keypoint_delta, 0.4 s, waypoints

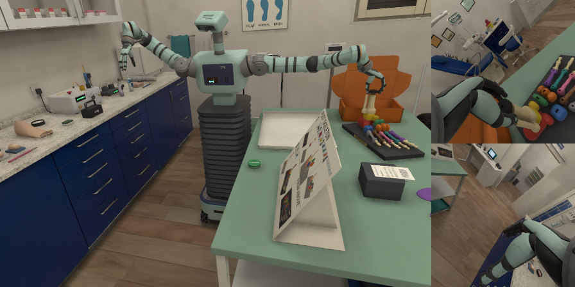R -474 204 1425, 0 100 0, -27 0 -96, 81, tips 13 -10 103, 18 89 104, 3 90 105. L 728 381 1234, 0 100 -1, -99 0 11, 37, tips 13 -15 104, 18 -64 105, 3 -64 105. Base. Camera 600, -3 44 90, 100 8 0

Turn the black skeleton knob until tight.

R500500500t500500500 L502499502514500467488500529t500495500i500505500m500505500 B500500500
